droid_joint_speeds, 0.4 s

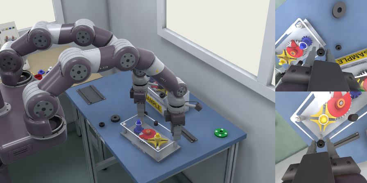R joints 9 52 25 62 0 41 -167, 546 -263 82, -1 0 -100, 36 93 0, 36. L joints -28 58 19 59 2 44 168, 511 -51 81, -1 -1 -100, 62 78 -2, 36. Torso joints 750. Base. Camera -115 -1154 998, 41 74 -54, 86 -51 -4

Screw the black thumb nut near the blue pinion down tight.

[0.00, 0.00, 0.00, 0.00, 0.00, 0.00, -0.01, 1.00, 0.00, 0.01, -0.01, -0.01, 0.00, 0.01, 0.01, 1.00, 0.000, 0.000, 0.000, 0.000]
